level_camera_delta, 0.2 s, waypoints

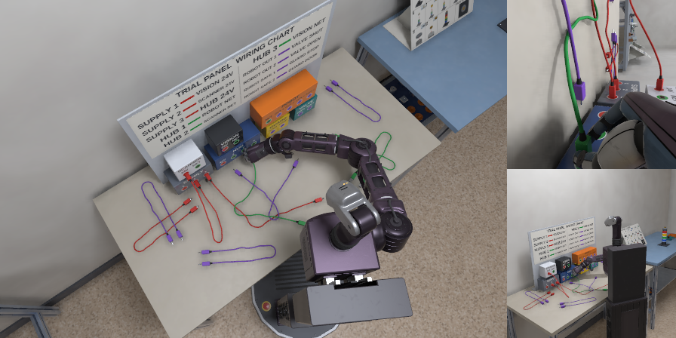R -37 1279 597, -51 72 47, -70 -3 -71, 2, tips 15 29 104, 14 50 105, 6 37 54, -8 36 48, -18 35 44. Base. Camera 1322, -1 92 38, 100 1 0

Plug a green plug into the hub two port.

R493499510504494496498t499523490i505475488m500500500r500500500l500500499 B500500500
